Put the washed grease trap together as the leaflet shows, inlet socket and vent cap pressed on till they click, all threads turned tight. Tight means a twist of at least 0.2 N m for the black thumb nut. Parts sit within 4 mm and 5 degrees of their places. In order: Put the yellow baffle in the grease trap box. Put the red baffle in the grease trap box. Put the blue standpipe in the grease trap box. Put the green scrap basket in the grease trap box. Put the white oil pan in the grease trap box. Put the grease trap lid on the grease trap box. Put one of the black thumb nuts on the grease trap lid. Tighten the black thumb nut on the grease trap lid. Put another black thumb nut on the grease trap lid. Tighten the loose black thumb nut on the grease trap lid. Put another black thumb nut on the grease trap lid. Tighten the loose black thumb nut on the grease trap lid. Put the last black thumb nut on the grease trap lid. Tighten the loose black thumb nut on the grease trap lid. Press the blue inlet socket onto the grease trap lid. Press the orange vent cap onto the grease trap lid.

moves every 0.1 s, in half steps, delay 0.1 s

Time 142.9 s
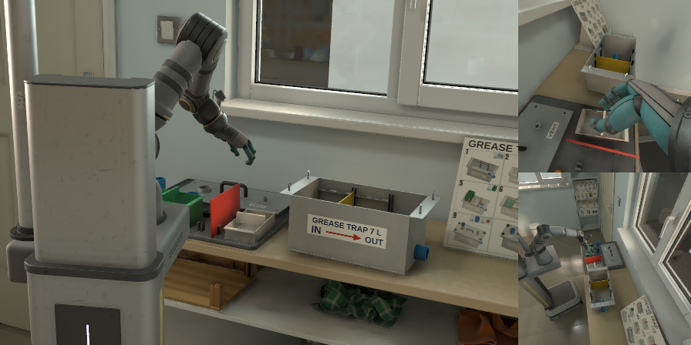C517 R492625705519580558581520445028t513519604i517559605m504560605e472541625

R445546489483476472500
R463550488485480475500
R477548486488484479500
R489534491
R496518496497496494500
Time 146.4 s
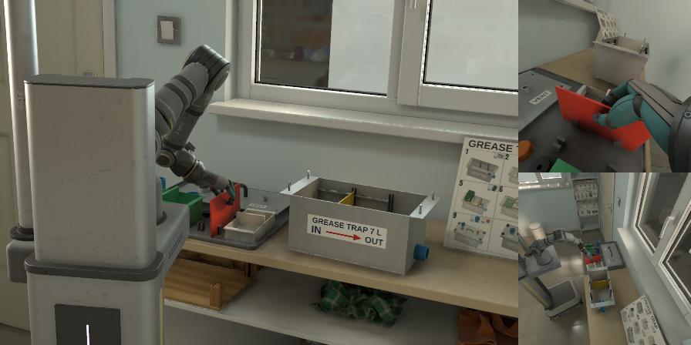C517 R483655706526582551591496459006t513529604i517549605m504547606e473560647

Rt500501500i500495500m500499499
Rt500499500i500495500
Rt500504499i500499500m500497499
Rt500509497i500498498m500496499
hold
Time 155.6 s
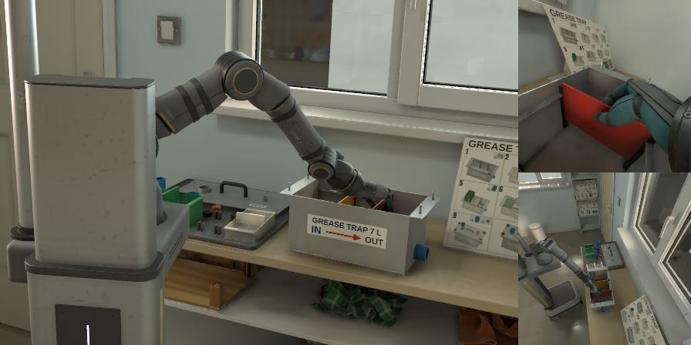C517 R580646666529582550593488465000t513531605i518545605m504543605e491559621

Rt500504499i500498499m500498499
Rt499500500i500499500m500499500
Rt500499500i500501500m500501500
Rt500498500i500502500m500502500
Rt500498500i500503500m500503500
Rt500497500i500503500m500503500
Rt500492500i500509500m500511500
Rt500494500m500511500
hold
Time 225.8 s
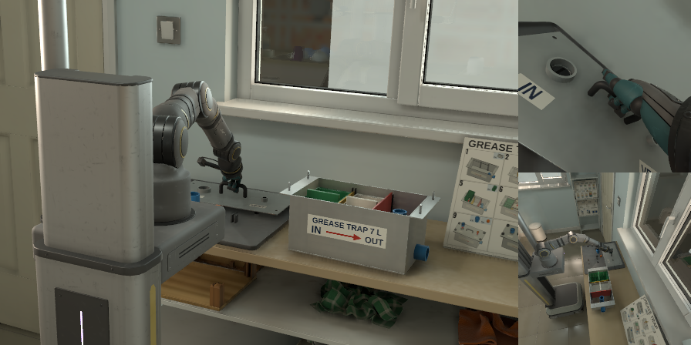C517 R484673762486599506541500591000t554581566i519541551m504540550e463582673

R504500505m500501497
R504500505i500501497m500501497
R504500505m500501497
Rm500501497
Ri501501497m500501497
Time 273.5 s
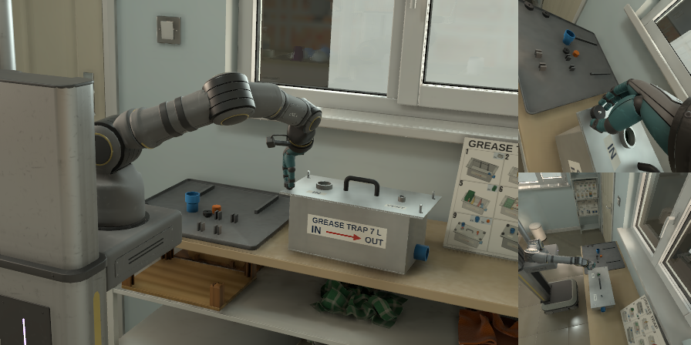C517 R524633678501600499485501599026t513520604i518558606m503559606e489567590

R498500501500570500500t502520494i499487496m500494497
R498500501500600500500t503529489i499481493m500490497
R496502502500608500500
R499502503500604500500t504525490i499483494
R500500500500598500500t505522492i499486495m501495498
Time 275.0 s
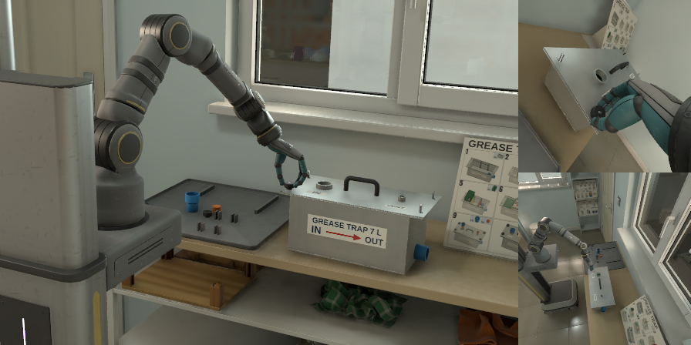C517 R524633678500600500597500477022t513522605i518556605m503556605e453541634

Rt502506499i500497499
Rt502510498i500494499m500498500
Rt502508498i500495499
Rt502507498i499496499
Rm500499500
hold
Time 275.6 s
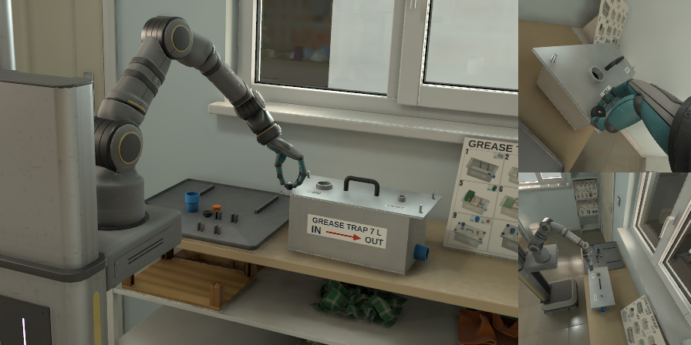C517 R524633678500600500595500470021t513522604i518556605m503556605e453542636

Ri500496499
R502500499m500499499
Rt501508498
Ri500495499
Rt501510498
Rt502511497i499493498m500498499
Rt502512497
Rt501507499i500496499m500499500
Rt500501500i500499500m500500501
Rt500499500i500501500m500501500
R502500499t500499500i500502500m500502500
R502502499500484500500t500498500i500503500m500503500
R502502499500450500500
R501500497500414500500
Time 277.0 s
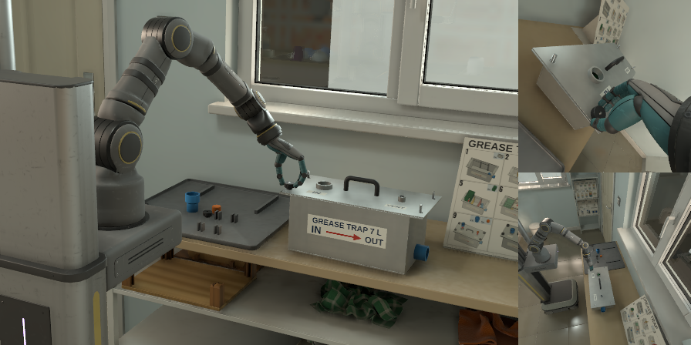C517 R524633678500600500596500472025t513520605i518558605m503557605e453542636

R499500498501394502500t500499500
R499500498501392502500
R500500500501402502500i500501500m500501500
R502500499500410500500
R502500499500414500500m500501500e582516397
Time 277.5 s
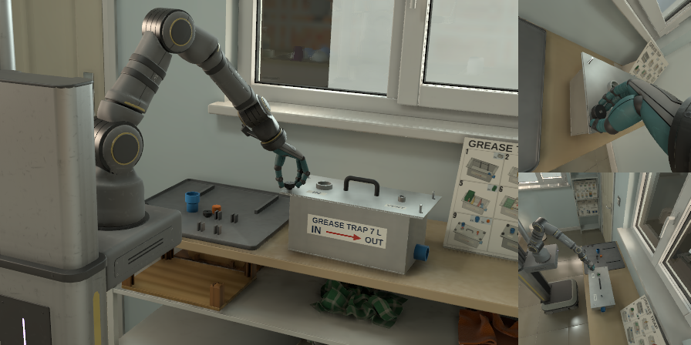C517 R524634678499600499591501542028t513518605i518559605m503559605e457537624

R502500499500414500500
R501496502503412501500e602562373
R502494504503404503500m500501500
R503490503505396502500
R507490501505390502500
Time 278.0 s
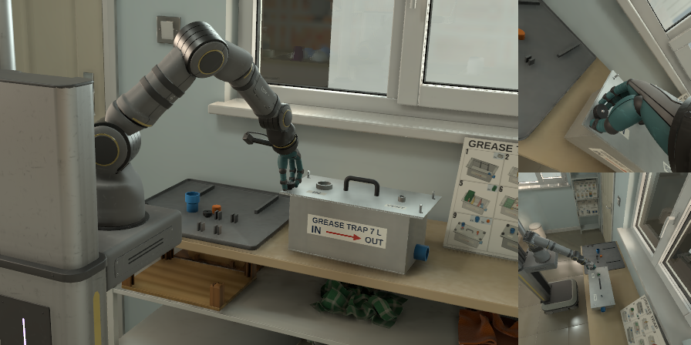C517 R523634678500600497544503590029t513518605i518560605m503560605e476546599

R506494499505394502500t500503500i500497500m500498500
R502498499503426501500t500505500i500495500m500495500
R500500500501468502500i500496500
R498500501500528500500t501509498i500494499m500498500
R500500500500574500500t501519494i499488496m501496498
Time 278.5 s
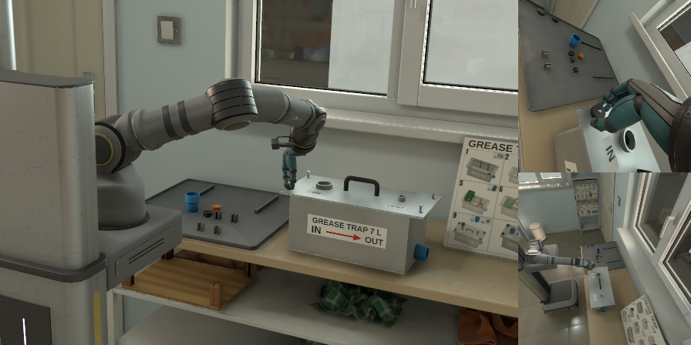C517 R524633678501600500481500598023t513521605i518558606m503557605e489568590

R497500499500602500500t502523492i499485495m501495498
R498502501500608500500t503519494i499488496m500497499
R498502501500604500500i499487496m500496499
R500500500500598500500t505516495i499489497m500497499e393404626
R500498500499592498500t506514496i500490497e393434626
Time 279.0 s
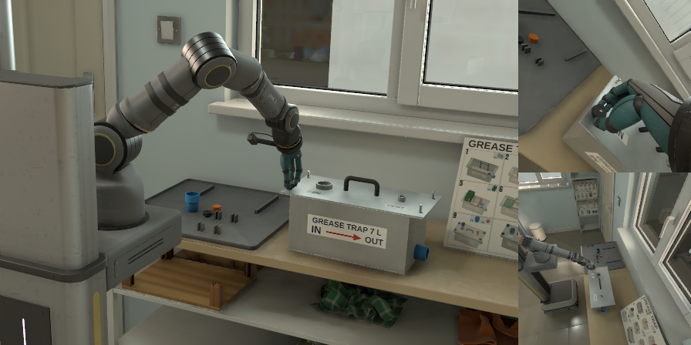C517 R524634678500600499547501588019t510524604i518556605m503555604e476546600

R501498502499588498500t506512497i500491498m500498500
R501496502501588497500t505511497i500492498m500499500e416482603
R502496504501596497500t505510498i499492498
R503498503499604498500t505509498i499492498
R503498503498610496500t504509498i499493498m500499500
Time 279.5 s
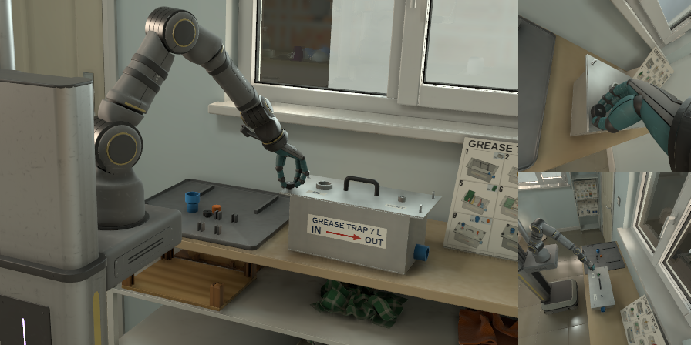C517 R524633677499600500593501537020t512524604i518557605m503555604e456537624

R502498504497608497500t503507498i499495499
R502498504497578497500t501503499i500498500m500501500
R502498504497536499500t500501500i500501500
R501498502497476499500t501500500i501502500m500502500
R501500502498430501500t501500500i500503500m500502500
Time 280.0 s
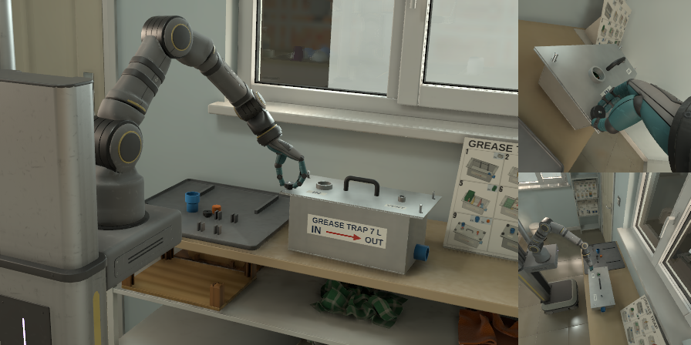C517 R524633678500600500596500472022t511521604i518556605m503555604e453542635

R500500500498400501500t501499500i500503500m500503500
R501502497500392500500
R501502497500396500500t500499500
R501502497500406500500
R502502499500412500500t500499500m500501500
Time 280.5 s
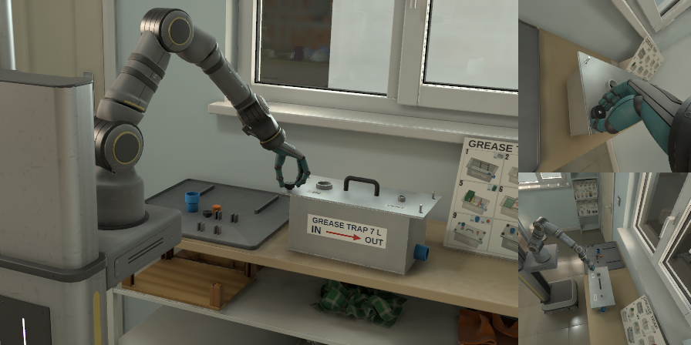C517 R524633678500600499593500537027t512519605i518560605m503558604e455537625

R500502500501414502500e591528387
R501498502501414502500m500501501
R501496502501408502500m500501501
R503494503503400501500t501500500
R504492500503392503500
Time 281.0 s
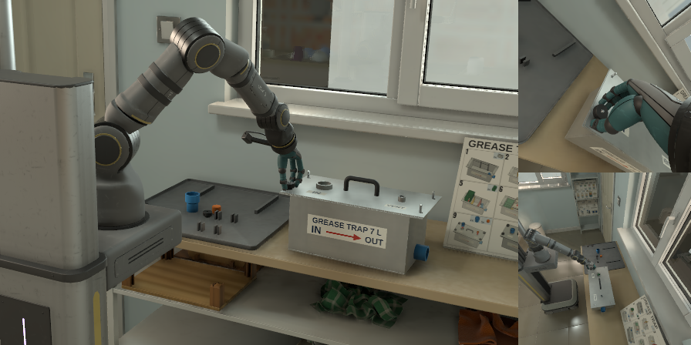C517 R523634678500600497550502587029t512519605i518560605m503560605e474544602

R506492499503388503500t501501500m500499500
R504496498503410503500
R502500499503448501500t501512498i500493499m500496499
R498500501503504501500t500503500i500497500m500497500
R498500501500556500500t500508498i500495499m500497499
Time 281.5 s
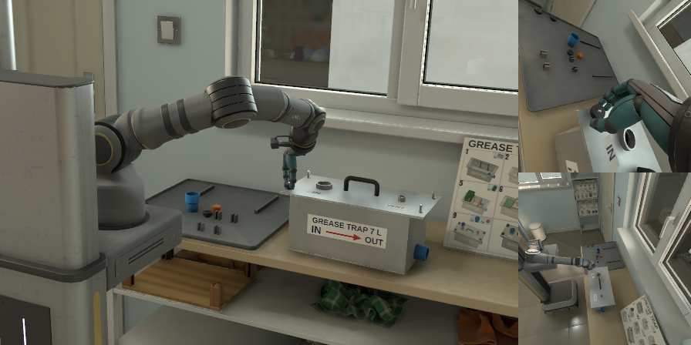C517 R524633678500600499481501598025t513521604i518559605m503559605e489568590

R498500501500592500500t502519494i499488497m500494498
R498502501500608500500t504529487i499482493m500491496
R498502501500608500500t505526490i499484495m500494498
R498500501500600500500t505524492m501494499e396394618
R501498502499594498500t506521493i499486496m501495499e393424626
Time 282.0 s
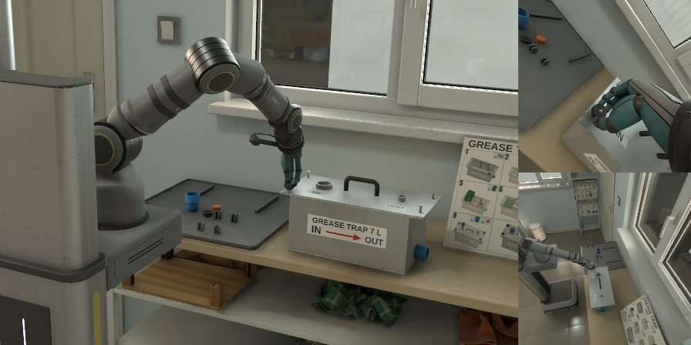C517 R524634678500600499541501591018t510525603i518556605m503554604e478548597

R501498502501590497500t506517494i499488496m501496499
R501496502501588497500t506513496i499491497m500498499e411474608
R502496504501592497500t505507498i499495499m500499500
R502496504499600498500t504506499i499496499m500501500
R502496506499608498500t503506499
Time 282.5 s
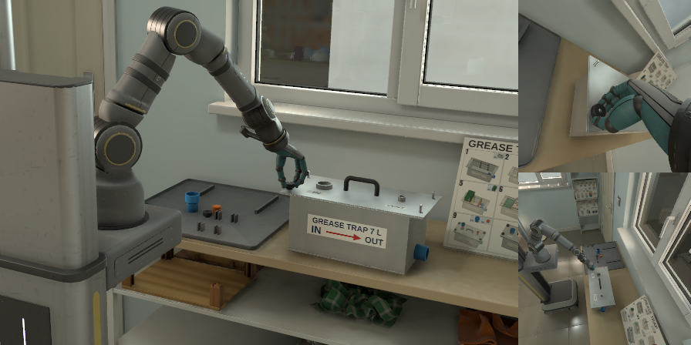C517 R524633677499600500590501543019t512524604i518557605m503554604e458537622

R504498505498612496500t503508498i499494499
R502498504498592496500t504511498m500499500e502532549
R501498502497556499500t504513497m500498500
hold
Rt504510498
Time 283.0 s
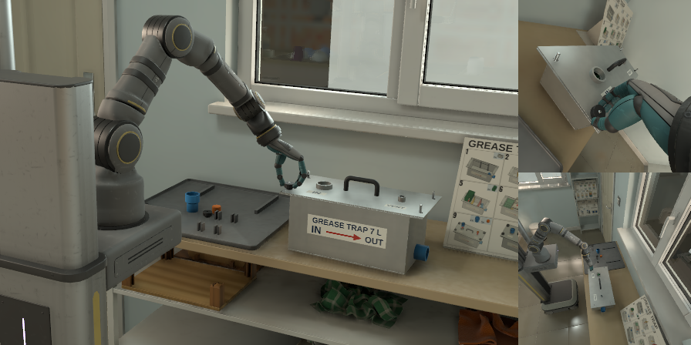C517 R524633678500600500596500473021t512522605i517556605m503555605e454541634

R503500503t503508498i500496499m500499500
R503500503499500498500t503506499i500498500m500500499
Rt503505499
Rt502504499i500499500m500501500
hold
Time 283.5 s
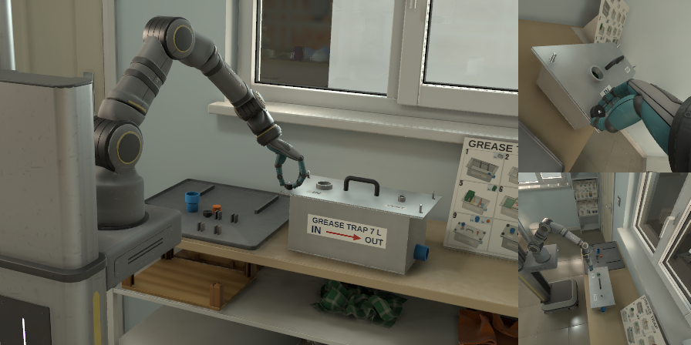C517 R524633678500600500596500470022t513521605i517557606m503555604e455542635

Rt501503500
Rt500501500i500501500m500499500
Rt501500500m500501500
Rt501499500i500502500m500502500
R503502501498478501500t501498500i500503500m500503500
R502502499498442501500t501498500i500503500m500503500
R500500500500410500500t501498500m500501500
R499498498501394502500
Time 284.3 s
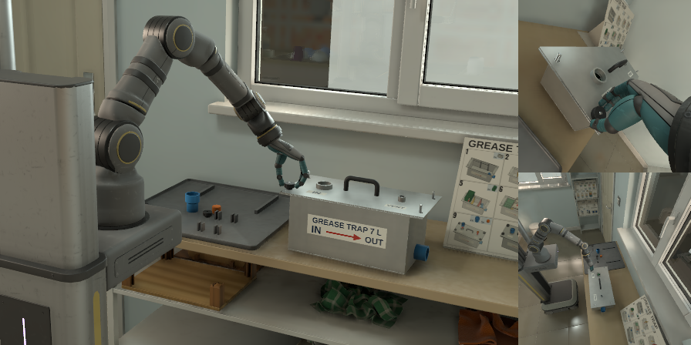C517 R524633678500600499599500483028t512518605i517560606m503558605e454541633

R497500499501394502500i500501500
R499502498501400502500m500501500
R500502500500408500500t500501500
R502500499500412500500i500499500e589524392
R503498501501412502500
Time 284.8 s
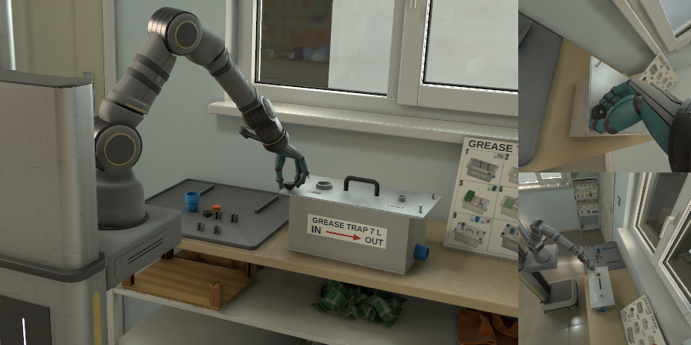C517 R524634678500600498582501557030t513517605i517561606m503559605e461537618

R503496501503406501500m500501501e610580366
R503492503503398503500
R505490502505392502500m500501500
R504492500503390503500
R504496498503406503500t500503500i500498500m500498500
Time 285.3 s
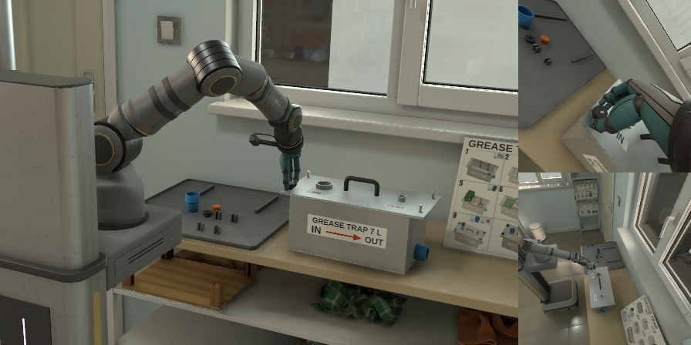C517 R524634678501600498522502598030t513518605i517560606m503560606e483555592

R502500499503440503500t500511497i500493498m500496499
R500500500501492502500t500503500i500497500m500499500
R500500500500548500500t500503500i500498500m500499500
R498500501500588500500t501515496i500490498m500496499
R498502501500606500500t503527490i500482494m500492497
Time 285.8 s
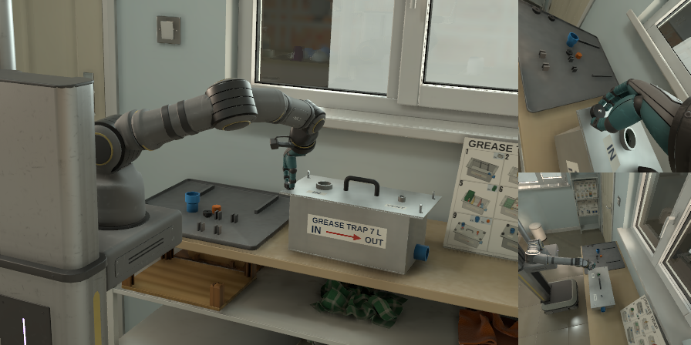C517 R524633678500600499490501600024t512521605i517558606m503558605e488566589

R496502502500608500500t504527489m500492497
R498502501499602498500t506523492i499484495m500495499
R499500503499594498500t508518494i498487496m501497499e392414629
R501498502501590497500t509514496i498490497m501498500e398446622
R501496502502588499500t509510498i498492498m500499500
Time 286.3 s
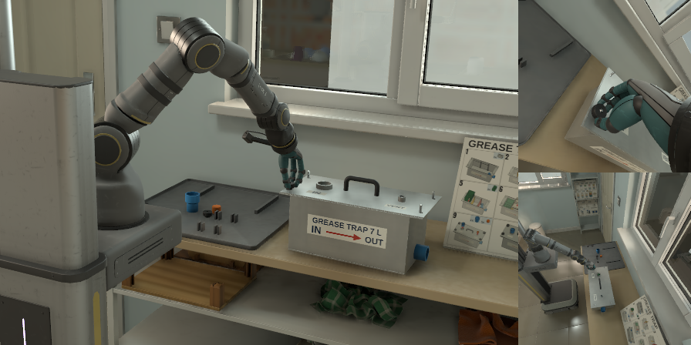C517 R524634678500600498563502577017t508525604i519556605m503554604e470540608

R502496504501592497500t508506499i498495499m500501501
R502496506499598498500t506505499i499495499m500502501
R502496506498606496500t504504499i499496499
R502498506498612496500t502504499i500497499e486528563
R502498504498600496500t501503500i500498500
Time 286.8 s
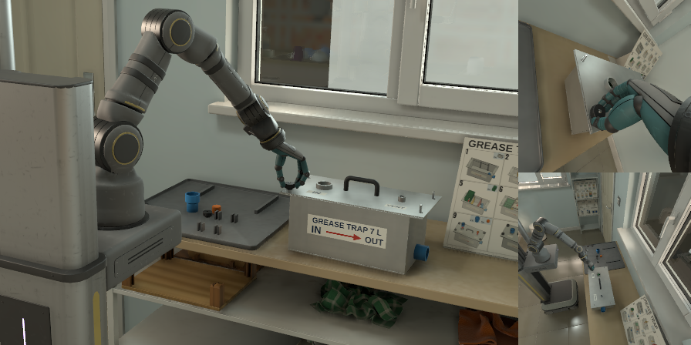C517 R524633677499600500599501516022t512522605i518556605m503556605e454538628

R501498502499564498500t500502500i500501500m500499500
R501498502499512498500t501501500m500501500
R503500501498456501500t501500500i500503500
R503500501498416501500t501499500i500503500m500503500
R500500500498396501500t501498500i500504500m500503500
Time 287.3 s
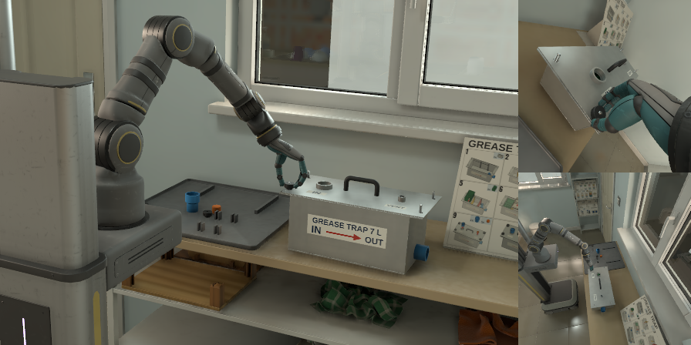C517 R524633678500600500598500481024t511520605i518557605m503556605e454541633

R499500498500392500500i500502500
R499502498500400500500t500499499
R500502500501406502500m500501500
R500502500501410502500e587520393
R502498499501410502500
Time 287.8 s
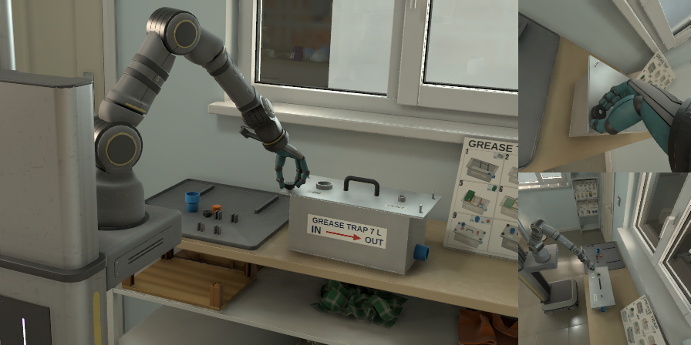C517 R524634678500600498584501555029t512518604i518561605m503559605e460537620

R501496502503408501500
R503494503503402501500
R505490502505394502500t500501500
R504492500505390502500
R504494500505398502500t500503500i500496500m500496500
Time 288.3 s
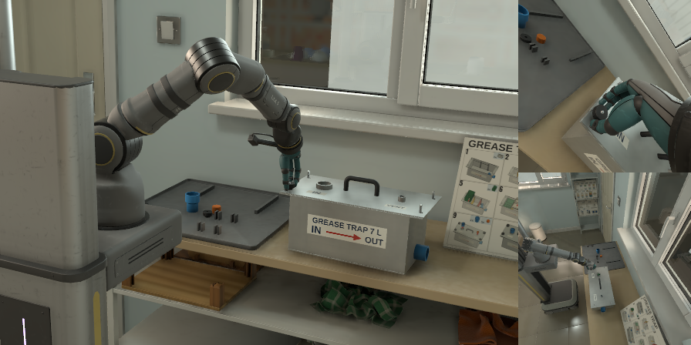C517 R524634678500600497526502597030t512518604i518561605m503560605e482554593

R502498499503432501500t500504500i500495500
R500500500501480502500
R498500501500538500500
R498500501500580500500t501514496i500490497m500496498
R498502501500604500500t503525491i499483494m500493497
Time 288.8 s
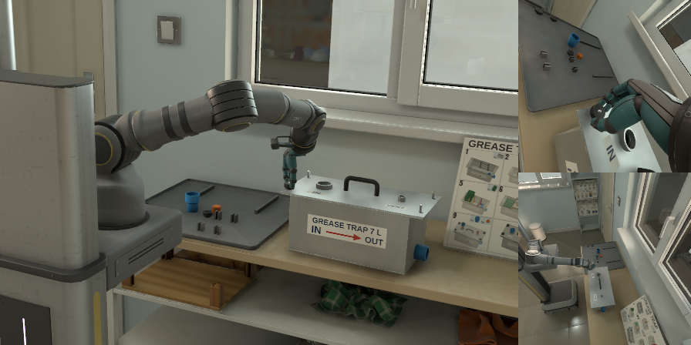C517 R524633678500600499488501599023t512521604i518557606m503556605e489567589

R498502501500608500500t505529488i499481492m500492496
R498502501500604500500t506527490i499481493m500493498
R500500500500596500500t506525491i499483494e392406629
R500498500501592497500t507522492i499485495m501495499e395438626
R501498502501588497500t507518494i499487496m501497499
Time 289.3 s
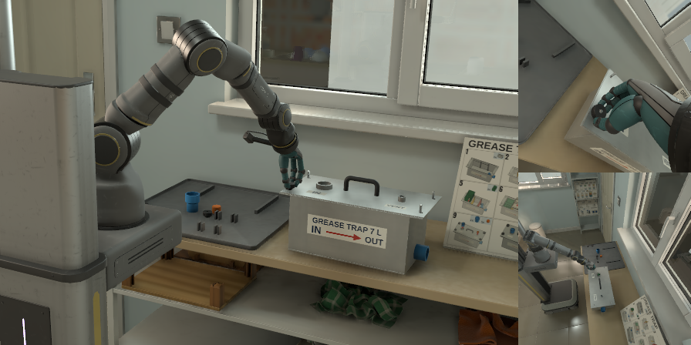C517 R524634678499600499561501579018t510524603i518556605m503553604e471541606

R501498502501590497500t506512497i499491498m500499500
R502496504499596498500t504509498i499493498
R502496504499606498500t503507499i499494499m500500501
R502498506499610498500t503506499i500495499m500501500
R502498504498604496500t503505499i500496499
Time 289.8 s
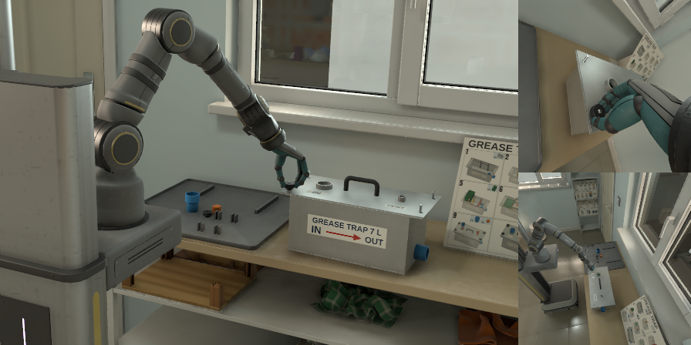C517 R524633678499600500598501519020t512522604i517556605m503553604e455538627

R502500504497570497500t503505499i500498499m500502500
R502500504497536499500t503504499i500499500m500501500
Rt503508498i500497499m500499500
Rt504512498i500494499m500497500
R501500502t504516496i500492498m500496499
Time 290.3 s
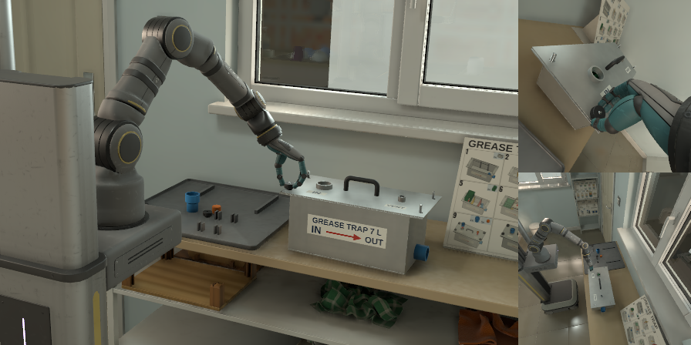C517 R524633678500600500595500470022t512521604i517556605m503555605e454542636

Rt504516496
Rt504513496m501498499
Rt503508498i500496499m500499500
Rt501502500i500499500m500499500
R502500504500498500500t500499500i500501500m500501500
R501500502t500499500i500502500
R501502502500490500500t500499500i500502500m500502500
R500502500498458501500t501498500i500503500m500503500
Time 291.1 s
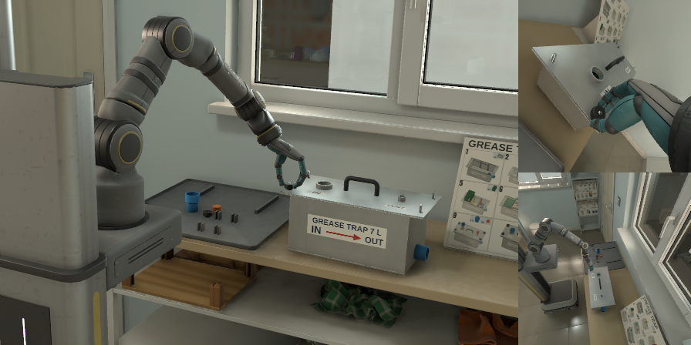C517 R524633678500600500596500471024t511519604i518557605m503555605e454542636

R500500500498422501500t501498500m500503500
R499500498500398500500
R499500498500392500500i500501500m500503500
R499500498501398502500t500501500
R500500500501408502500
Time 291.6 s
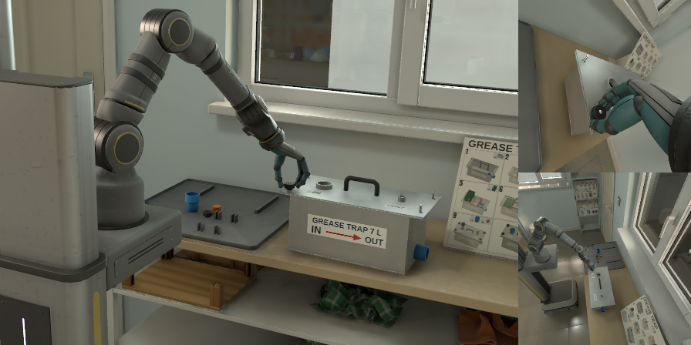C517 R524634678500600499594500533029t512518604i518560605m503559605e454537628

R502500499501414502500
R500502500500414500500e595534385
R503498501503414501500
R502496504503406501500
R503492503503398503500
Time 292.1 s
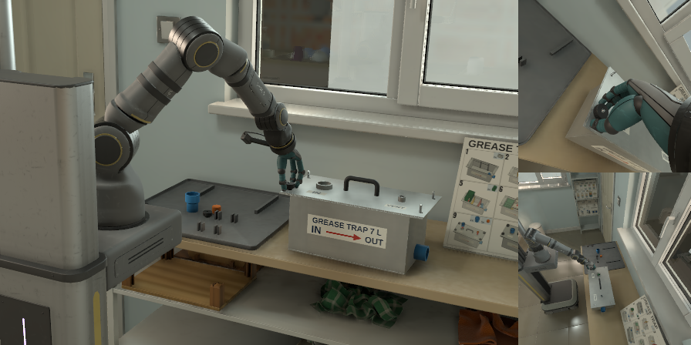C517 R523635678500600497553502585029t512519604i518560605m503560605e471541606

R504490500503390503500
R506492498503390503500t500502500i500499500m500499500
R504498498503418503500t500505500i500495500m500496500
R500500500
R498500501501516502500t500502500i500499500m500501500
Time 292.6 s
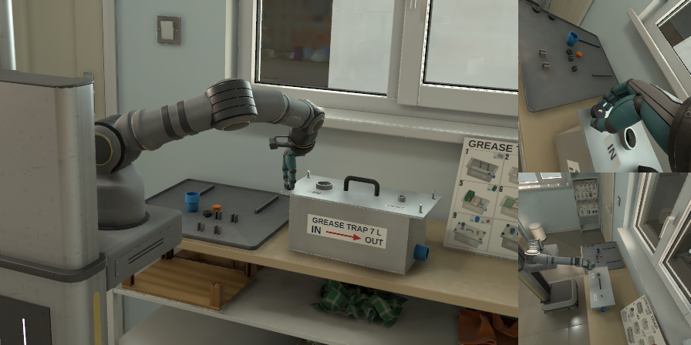C517 R524633678500600499482501598024t512521605i518558605m503558605e489568589

R498500501500566500500t501506499i499497499m500500499
R498500501500598500500t501513496i499493498m500498499
R498502501499610498500t502514496i499491498
R498502501500606500500
R500500500501598497500t503513496i500491497m500498499
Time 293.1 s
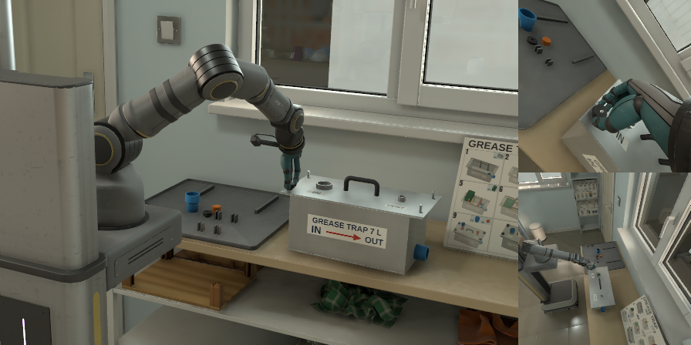C517 R524634678500600498537502593020t511524604i518557605m503556604e482553593

R503500501502592499500t504515496i500489497m500496499e392426629
R503496501501590497500e401456619
R503496501500588500500
R503496501499594498500
R503496503499602498500
